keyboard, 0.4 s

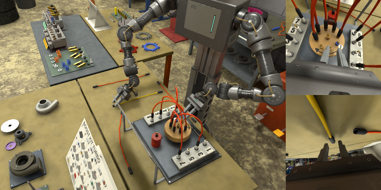R -175 1045 1053, -63 71 -33, 47 0 -88, 32. L 266 923 837, -62 72 -32, -45 1 89, 24. Base. Camera 1876, 1 68 74, 100 -2 0

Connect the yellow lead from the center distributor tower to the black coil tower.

R> f14
